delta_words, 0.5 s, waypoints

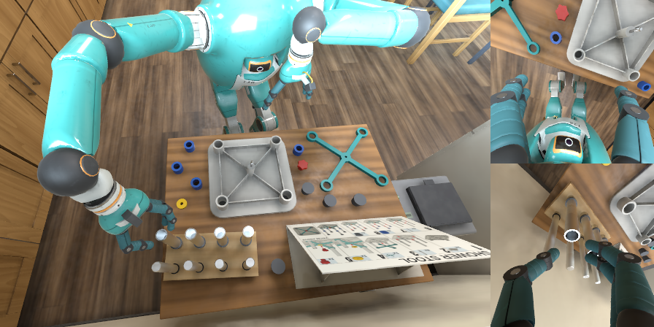R -177 531 84, 30 93 -23, 60 0 80, 38, tips 0 -28 145, 12 27 146, -12 27 146. L 154 541 499, 0 100 0, -92 0 -39, 126, tips 0 75 145, 12 -74 147, -12 -74 147. Base. Camera 787, 3 89 45, 100 -4 0

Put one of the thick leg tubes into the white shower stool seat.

R left 6 down 35 away 3 tipaway 0 close 1t500500500i500500500m500500500 L right 0 B500500500
